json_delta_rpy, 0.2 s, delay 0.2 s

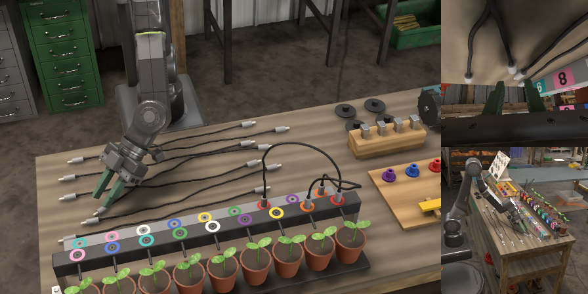R 542 -219 45, 36 -65 -67, 88 48 0, 30. Base. Camera 1504 -178 1056, -71 18 -68, 26 97 -1

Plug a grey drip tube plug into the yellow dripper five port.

{"arm": {"position": {"x": -1.2, "y": 0.3, "z": -10.6}}}
